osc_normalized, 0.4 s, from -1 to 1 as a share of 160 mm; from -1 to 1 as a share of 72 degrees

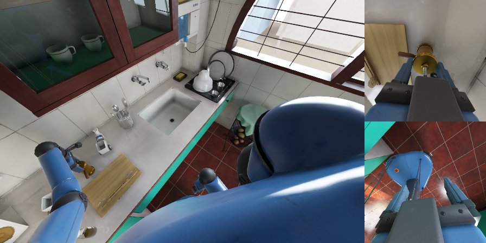R 173 -211 852, 0 0 -100, 0 -100 0, 94. L 610 382 931, 1 1 -100, 97 25 1, 63. Base. Camera 94 -36 1703, 53 -29 -80, -48 -88 0

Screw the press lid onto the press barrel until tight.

[0.000, 0.000, 0.000, 0.000, 0.000, 0.000, -1.00, 0.007, -0.001, -0.002, -0.002, -0.001, -0.712, -0.11, 0.000, 0.000, 0.000]
